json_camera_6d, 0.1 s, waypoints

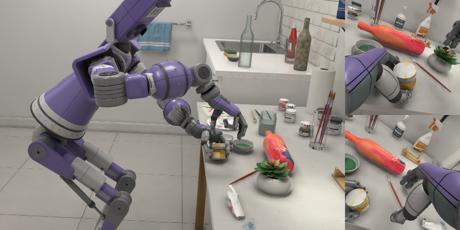R 180 61 1313, -3 95 32, 99 8 -12, 70, tips 14 4 124, 24 90 126, 6 89 126, -10 40 66. L 165 142 1425, 19 80 -56, -97 6 -25, 41, tips 15 -20 124, 25 -77 126, 6 -75 126, -11 -44 55. Camera 612, 4 -95 -32
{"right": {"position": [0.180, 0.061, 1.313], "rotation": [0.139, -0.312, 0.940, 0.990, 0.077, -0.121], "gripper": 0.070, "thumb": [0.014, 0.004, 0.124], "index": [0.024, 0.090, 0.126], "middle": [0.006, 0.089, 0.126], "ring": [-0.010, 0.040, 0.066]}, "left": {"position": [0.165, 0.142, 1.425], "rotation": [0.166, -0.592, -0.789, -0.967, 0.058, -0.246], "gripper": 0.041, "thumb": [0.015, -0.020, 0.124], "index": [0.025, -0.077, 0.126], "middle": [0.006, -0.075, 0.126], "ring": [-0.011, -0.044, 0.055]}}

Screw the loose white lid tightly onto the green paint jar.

{"right": {"position": [0.181, 0.055, 1.300], "rotation": [0.148, -0.312, 0.939, 0.988, 0.088, -0.127], "gripper": 0.070, "thumb": [0.015, 0.005, 0.124], "index": [0.023, 0.089, 0.125], "middle": [0.006, 0.089, 0.125], "ring": [-0.010, 0.040, 0.067]}, "left": {"position": [0.162, 0.140, 1.422], "rotation": [0.174, -0.449, -0.876, -0.969, 0.081, -0.233], "gripper": 0.026, "thumb": [0.019, -0.059, 0.109], "index": [0.022, -0.056, 0.121], "middle": [0.005, -0.055, 0.119], "ring": [-0.011, -0.043, 0.056]}}
